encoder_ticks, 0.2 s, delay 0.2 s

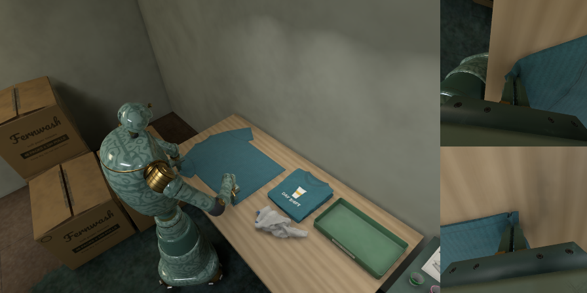R joints 36 27 -72 77 69 -83 -20, 387 -164 15, -1 1 -100, -100 -8 0, 4. L joints 3 55 -52 105 57 -75 -18, 231 316 14, -1 0 -100, 100 7 -1, 4. Torso joints 492. Base. Camera -46 -1101 1428, 31 68 -67, 84 -52 -14
2462,2351,1232,2926,2828,1098,1818,4,2083,2672,1459,3245,2701,1200,1838,4,492,0,0,2048

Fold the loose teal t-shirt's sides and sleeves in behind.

2460,2376,1231,2986,2839,1061,1863,5,2069,2698,1461,3289,2703,1187,1865,5,492,0,0,2048
